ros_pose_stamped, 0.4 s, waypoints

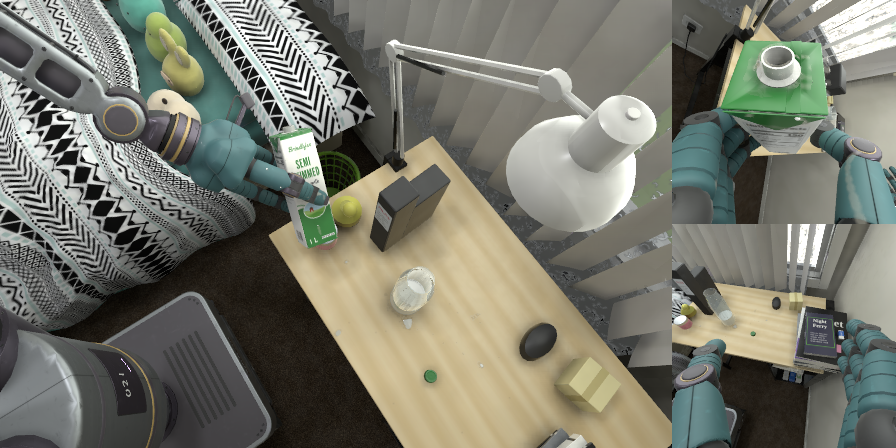R 516 -558 1088, 80 17 -57, 21 -98 1, 202, tips 0 -119 232, 37 116 235, 0 116 235, -37 116 235. L 680 76 954, 59 -56 -58, 13 -64 75, 61, tips 0 44 232, 37 -39 234, 0 -46 234, -37 -47 235. Camera 537 -259 1778, 18 28 -94, 84 -55 0
right_pose: {position: {x: 0.5156, y: -0.5579, z: 1.0885}, orientation: {x: -0.882, y: -0.094, z: -0.460, w: 0.046}}
right_gripper: {position: 0.2017}
right_thumb: {thumb_x: 0.0000, thumb_y: -0.1191, thumb_z: 0.2321}
right_index: {index_x: 0.0368, index_y: 0.1164, index_z: 0.2347}
right_middle: {middle_x: 0.0000, middle_y: 0.1164, middle_z: 0.2347}
right_ring: {ring_x: -0.0368, ring_y: 0.1164, ring_z: 0.2347}
left_pose: {position: {x: 0.6804, y: 0.0758, z: 0.9541}, orientation: {x: 0.869, y: 0.188, z: 0.260, w: 0.377}}
left_gripper: {position: 0.0613}
left_thumb: {thumb_x: 0.0000, thumb_y: 0.0441, thumb_z: 0.2315}
left_index: {index_x: 0.0368, index_y: -0.0390, index_z: 0.2341}
left_middle: {middle_x: 0.0000, middle_y: -0.0455, middle_z: 0.2342}
left_ring: {ring_x: -0.0368, ring_y: -0.0470, ring_z: 0.2346}

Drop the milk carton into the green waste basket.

right_pose: {position: {x: 0.5154, y: -0.5580, z: 1.0885}, orientation: {x: -0.882, y: -0.094, z: -0.460, w: 0.046}}
right_index: {index_x: 0.0368, index_y: 0.1163, index_z: 0.2347}
right_middle: {middle_x: 0.0000, middle_y: 0.1163, middle_z: 0.2347}
right_ring: {ring_x: -0.0368, ring_y: 0.1163, ring_z: 0.2347}
left_pose: {position: {x: 0.6794, y: 0.2087, z: 0.8936}, orientation: {x: 0.917, y: 0.091, z: 0.321, w: 0.219}}
left_gripper: {position: 0.0468}
left_thumb: {thumb_x: 0.0000, thumb_y: 0.0286, thumb_z: 0.2276}
left_index: {index_x: 0.0369, index_y: -0.0326, index_z: 0.2325}
left_middle: {middle_x: 0.0000, middle_y: -0.0350, middle_z: 0.2324}
left_ring: {ring_x: -0.0369, ring_y: -0.0378, ring_z: 0.2326}
